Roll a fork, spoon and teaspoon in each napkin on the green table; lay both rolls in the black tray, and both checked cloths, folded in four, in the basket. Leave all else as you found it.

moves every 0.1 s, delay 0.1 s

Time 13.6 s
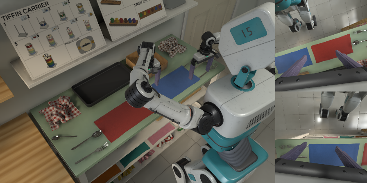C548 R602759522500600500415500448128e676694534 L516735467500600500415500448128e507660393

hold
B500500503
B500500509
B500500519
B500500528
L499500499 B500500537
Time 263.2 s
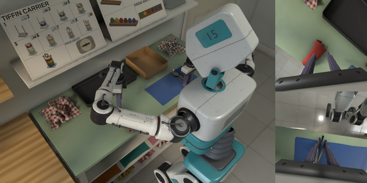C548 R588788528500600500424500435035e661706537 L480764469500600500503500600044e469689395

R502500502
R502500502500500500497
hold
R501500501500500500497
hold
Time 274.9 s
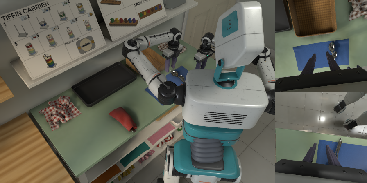C548 R609775543500600500423500436042e668702498 L558764539500600500576500565044e497690497

R499503500 L509503509
R499505500499500501500 L515505515499500501500
R498507500 L520506521
R498508500499499502500 L525508525
R497509500 L527508527500500501500
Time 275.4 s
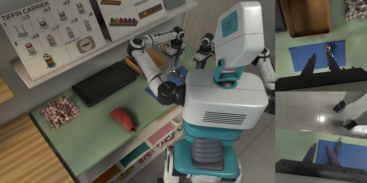C548 R608777543500600499423499436042e668703498 L565766545499600499576502565044e505691502

R498509501499500501500 L528508528
R498509500499499501500 L528509528500500501500e544506514
R498508500 L525511527
R499507500500500501500 L522512523500500500500
R499506500 L517516518500500500500
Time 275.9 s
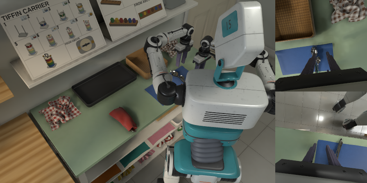C548 R607782543497600497424496435042e667707498 L579771560497600497576504565044e528695510

R500506500 L513519514
R500506500 L509520510
R500506500 L505519507
R500506500 L503517505
R500506500 L502515503
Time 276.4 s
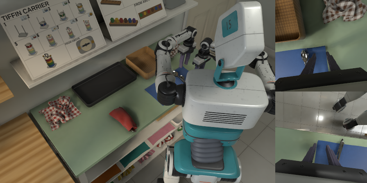C548 R607785543497600497424496435042e667709498 L586781567497600497576505565044e541703512

R500505500 L501513501
R500504500 L500510500
R500503500 L500507500
R500502500 L500505500
hold
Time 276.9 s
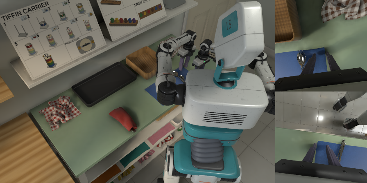C548 R607788543497600497424496435042e667710498 L587787567497600497576504565044e543707512

hold
hold
R500501500 L500501500
R500502500
R500503500 L500502500
L500502500
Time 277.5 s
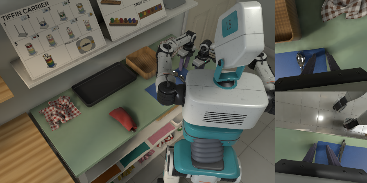C548 R607788543497600497424496435042e667710498 L587788568497600497576504565044e543708511

R500501500 L500502500
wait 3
R500501500
L500501500
R500501500 L500502500
R500502500 L500502500
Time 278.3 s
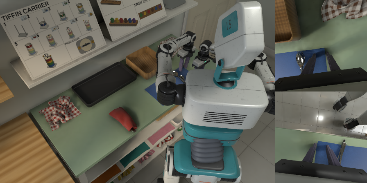C548 R607789543497600497424496435042e667711498 L587789568497600497576504565044e543708511

L500503500
R500503500
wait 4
R500503500499500501497 L499503500499500501495
R499503499 L499503499
R498503498499500501493 L498503498499500501491
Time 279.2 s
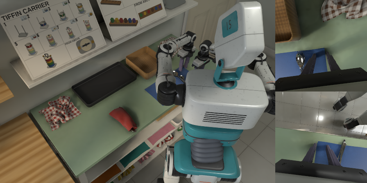C548 R607789543497600497424496435042e667711498 L587789568497600497576504565044e543708511

R497503498 L497503498
R497503497499500501490 L497502497499500501494
R496503496 L496503497
R496503496499500501493 L496503497499500501494
R495502496 L495503497498500502500
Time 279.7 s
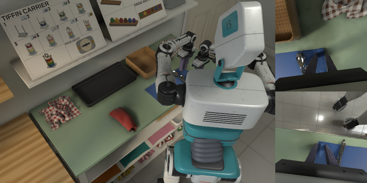C548 R606789543496600497424495435026e667711498 L586789567497600497576504565026e542708512

R496503497499500501496 L495503497498500502496
R497503497499500502500 L495503497
R497503497498500502495 L495503497499500501495
R496503496 L495503497
R495503496499500501494 L495503497499500502495
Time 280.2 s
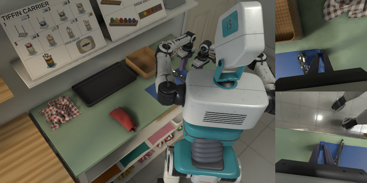C548 R606789542495600496424493435018e667711498 L585789566496600496576506565018e541708512

R495503495 L495503497
hold
L497503499499500501500
R500500500500500500500 L500500500500500500500
hold
hold
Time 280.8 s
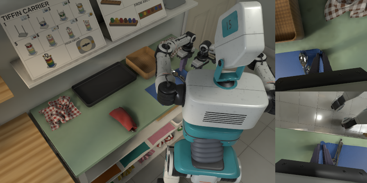C548 R604789541494600496424493435012e667711498 L584789565495600496576507565013e541708512

hold
hold
R500501500 L500501500500500500497
hold
R500502500 L499502500500500500509
hold
L500502500
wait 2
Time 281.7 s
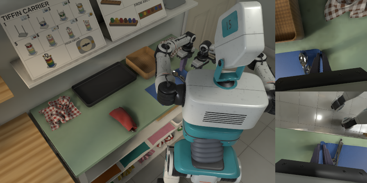C548 R604789541494600496424493435012e667711498 L584789565495600496576506565012e540708512

hold
R500502500500500500496 L500502500500500500497
hold
L500502500500500500497
L500502500500500500504
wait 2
R499502500500500500497 L499502500500500500504
